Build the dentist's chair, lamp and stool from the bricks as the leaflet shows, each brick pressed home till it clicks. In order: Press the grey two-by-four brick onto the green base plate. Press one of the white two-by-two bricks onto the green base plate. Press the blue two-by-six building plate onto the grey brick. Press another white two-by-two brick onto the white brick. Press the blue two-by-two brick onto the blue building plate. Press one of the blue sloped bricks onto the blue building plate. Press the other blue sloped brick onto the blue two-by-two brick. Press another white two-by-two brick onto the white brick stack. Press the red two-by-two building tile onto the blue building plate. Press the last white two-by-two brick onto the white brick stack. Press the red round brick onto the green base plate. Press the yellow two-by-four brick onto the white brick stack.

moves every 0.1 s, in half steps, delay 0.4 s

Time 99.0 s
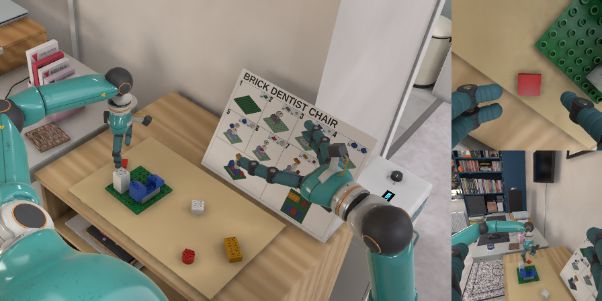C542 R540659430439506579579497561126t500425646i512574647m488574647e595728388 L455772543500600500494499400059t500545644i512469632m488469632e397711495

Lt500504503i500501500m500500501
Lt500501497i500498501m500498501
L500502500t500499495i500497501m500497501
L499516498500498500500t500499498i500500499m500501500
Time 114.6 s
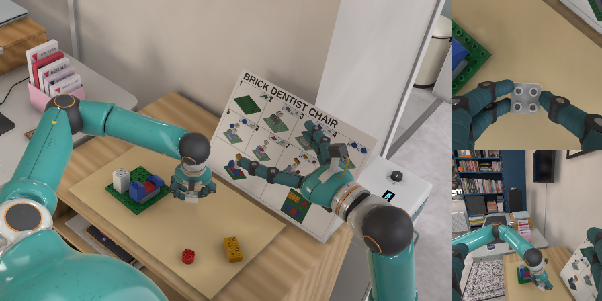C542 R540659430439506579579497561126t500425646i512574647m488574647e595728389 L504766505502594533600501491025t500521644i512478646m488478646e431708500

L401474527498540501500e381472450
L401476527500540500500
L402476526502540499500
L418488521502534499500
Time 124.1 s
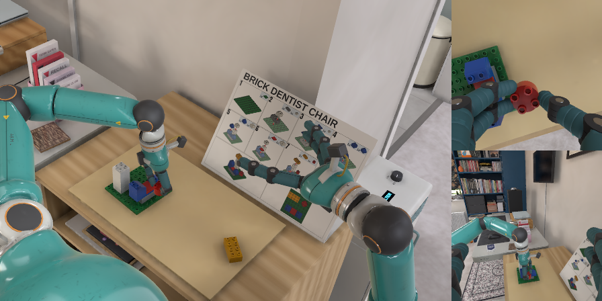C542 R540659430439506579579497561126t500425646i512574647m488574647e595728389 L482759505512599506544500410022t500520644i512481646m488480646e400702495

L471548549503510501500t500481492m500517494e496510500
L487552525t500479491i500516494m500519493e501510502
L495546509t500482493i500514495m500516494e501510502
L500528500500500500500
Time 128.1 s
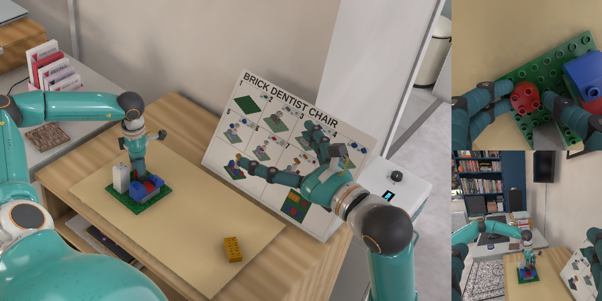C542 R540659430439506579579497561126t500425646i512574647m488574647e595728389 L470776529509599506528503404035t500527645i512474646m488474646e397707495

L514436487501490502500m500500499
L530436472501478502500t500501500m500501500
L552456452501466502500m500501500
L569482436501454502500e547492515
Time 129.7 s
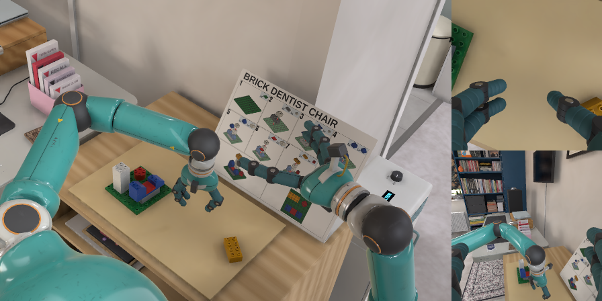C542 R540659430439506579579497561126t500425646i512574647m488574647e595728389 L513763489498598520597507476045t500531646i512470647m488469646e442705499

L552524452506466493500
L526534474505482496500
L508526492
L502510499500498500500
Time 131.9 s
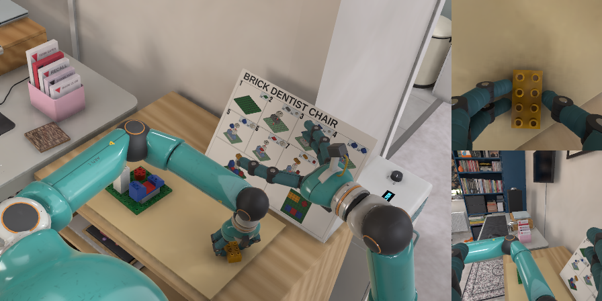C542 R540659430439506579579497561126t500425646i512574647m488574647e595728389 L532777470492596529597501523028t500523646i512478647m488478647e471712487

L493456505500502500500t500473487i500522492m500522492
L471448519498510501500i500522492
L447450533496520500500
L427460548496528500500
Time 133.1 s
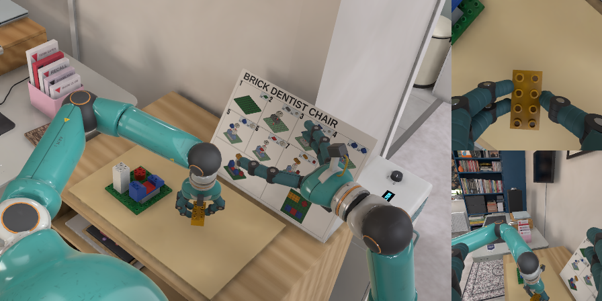C542 R540660430439506579579497561126t500425646i512574647m488574647e595728389 L508761486501596526600501492025t500521644i512479646m488479646e438702499

L412476554500534500500e384478462
L412476554502534499500
L413476556502534499500
L416480553502532499500
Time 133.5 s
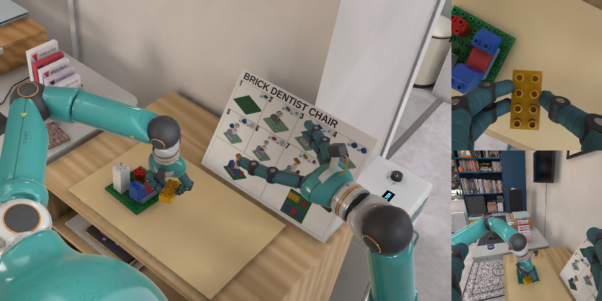C542 R540659430439506579579497561126t500425646i512574647m488574647e595728389 L489756498507597525594501467025t500521644i512479646m488479646e411699498

L421488550504530498500
L447512533502520499500
L474530515500510500500
L492526506
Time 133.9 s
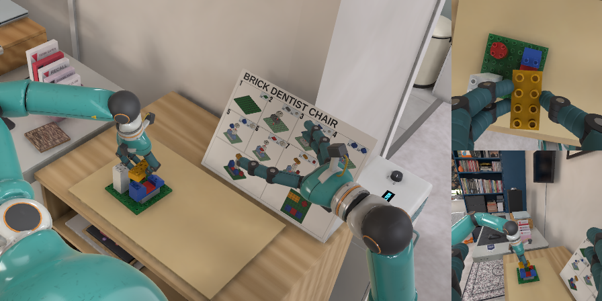C542 R540660430439506579579497561126t500425646i512574647m488574647e595728389 L470751510514597522583501445025t500521644i512478646m488478646e388696489

hold
hold
hold
L502504499503500503500
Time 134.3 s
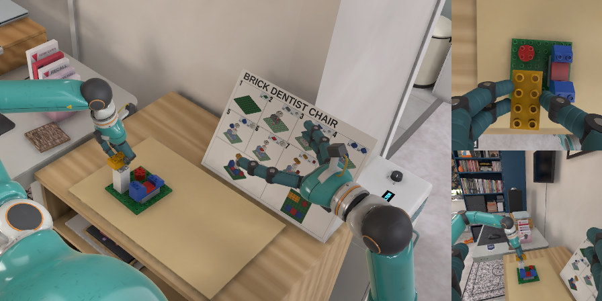C542 R540659430439506579579497561126t500425646i512574647m488574647e595728389 L459752517518596520574501433025t500521644i512478646m488478646e377694481

L504510498
L504512498503498503500
L500510500
L500508500500500500500
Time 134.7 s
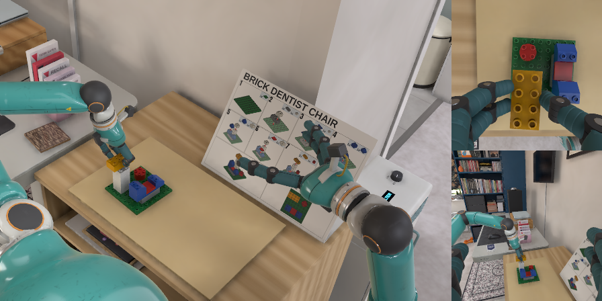C542 R540659430439506579579497561126t500425646i512574647m488574647e595728389 L458753517518596521574501432025t500521644i512478646m488478646e377695481

L500506500
L500504500
hold
hold
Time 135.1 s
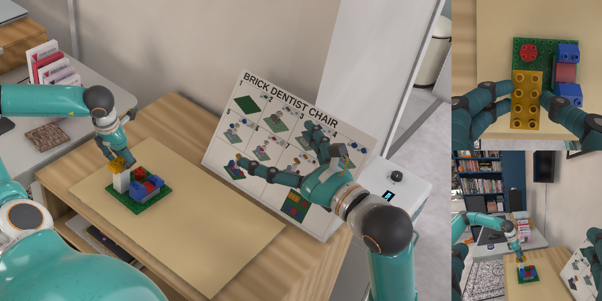C542 R540659430439506579579497561126t500425646i512574647m488574647e595728389 L459756517516596523574504433025t500521644i512478646m488478646e378695482

hold
L501502497
L501504497
hold
L499506498
L500510500
L500514500
L500518500
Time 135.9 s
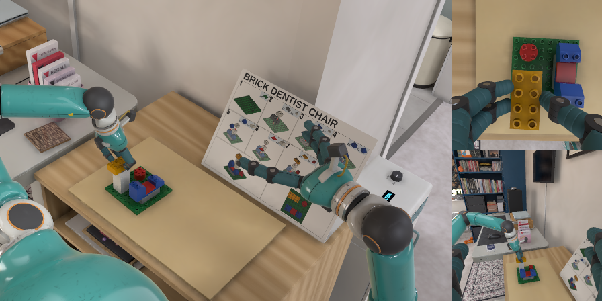C542 R540659430439506579579497561126t500425646i512574647m488574647e595728389 L459756517516596523574504433025t500521644i512478646m488478646e378695482

L500518500
L499520498
Lt500475489
Lt500474488
hold
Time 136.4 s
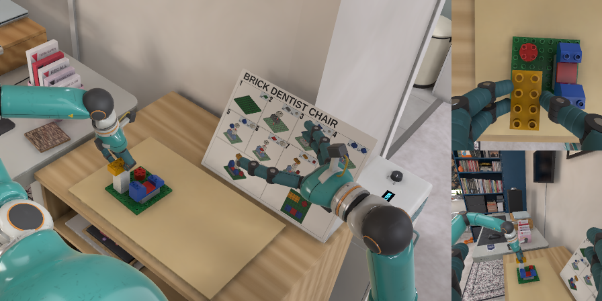C542 R540659430439506579579497561126t500425646i512574647m488574647e595728389 L459757517516596523574504433025t500520644i512478646m488478646e378695482

hold
L500510500t500486495i500512497m500511497
L500504500t500501500i500501500m500501500
L500502500t500501500i500499500m500499500
L500502500t500502500i500498500m500498500
Lt500503500i500497500m500497500
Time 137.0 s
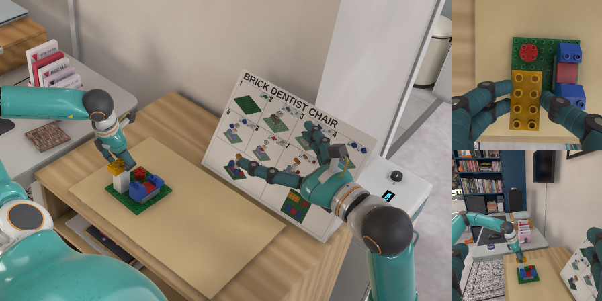C542 R540659429439506579579497561126t500425646i512574647m488574647e595728389 L459757517517596524574504433025t500520644i512478646m488478646e378695482

Lt500503500i500497500m500497500
Li500497500m500497500
Lt500503500
L500494500t500505501i500496500m500496500
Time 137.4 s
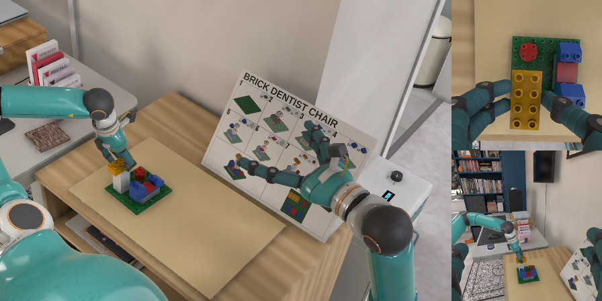C542 R540659430439506579579497561126t500425646i512574647m488574647e595728389 L459757517516596523574504433030t500523644i512476646m488476646e378696482

L500472500t500514501i500488500m500488500
L499448498t500521501i500480500m500480500
L494434481
L487430460m500489500
L478442431
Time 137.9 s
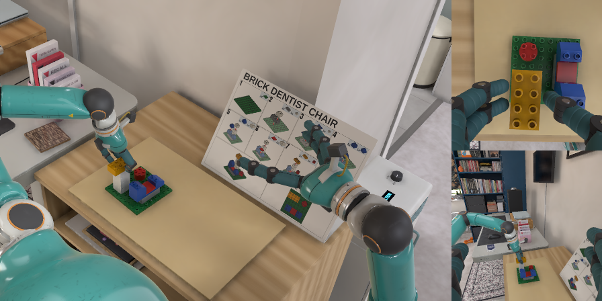C542 R540659430439506579579497561126t500425646i512574647m488574647e595728389 L459756517516596523574503433040t500529645i512471646m488471646e378695482

L472460412
L473476420
L481486445
L490492472
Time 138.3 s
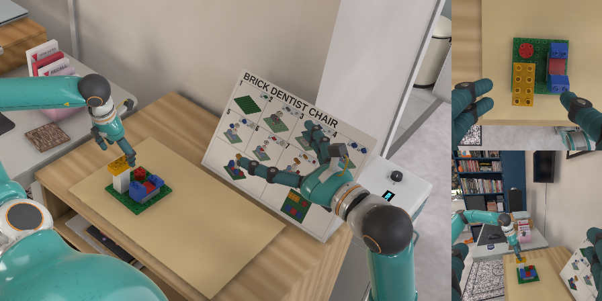C542 R540659430439506579579497561126t500425646i512574647m488574647e595728389 L457744513516596523574503433076t500547646i512454647m488454646e376693479

hold
hold
hold
hold
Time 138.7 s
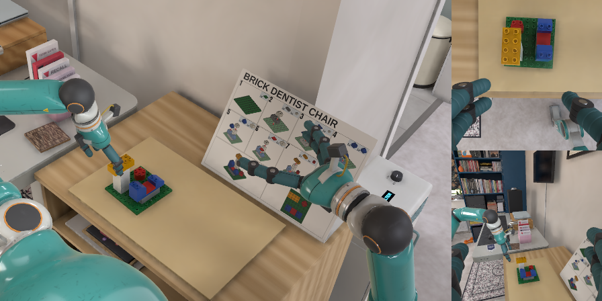C542 R540659430439506579579497561126t500425646i512574647m488574647e595728389 L452737497516596523574504433078t500548646i512453646m488453646e369690472

hold
hold
hold
hold
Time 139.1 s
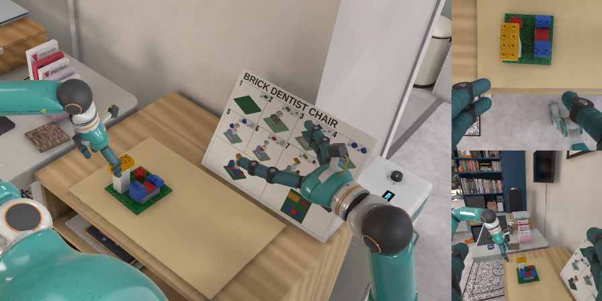C542 R540659430439506579579497561126t500425646i512574647m488574647e595728389 L452737496516596523574503433078t500548646i512453646m488453646e369690471

hold
hold
hold
hold
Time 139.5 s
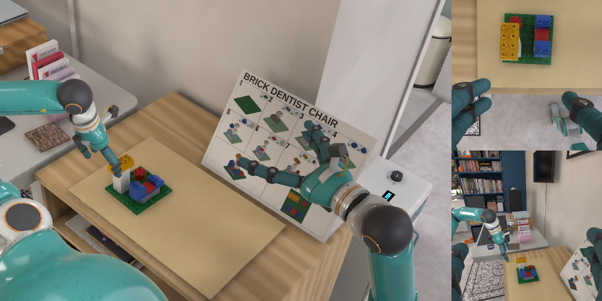C542 R540659430439506579579497561126t500425646i512574647m488574647e595728389 L452737496516596523574503433078t500548646i512453646m488453646e369690471

hold
hold
hold
hold
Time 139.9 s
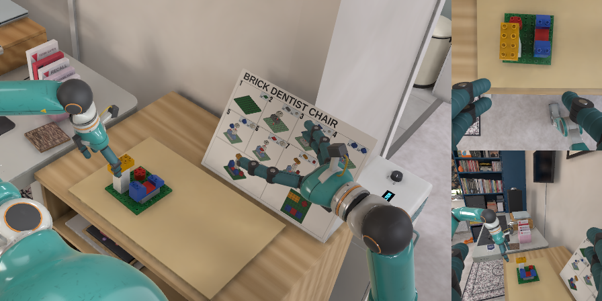C542 R540659430439506579579497561126t500425646i512574647m488574647e595728389 L452737496516596523574503433078t500548646i512453646m488453646e369690471

done
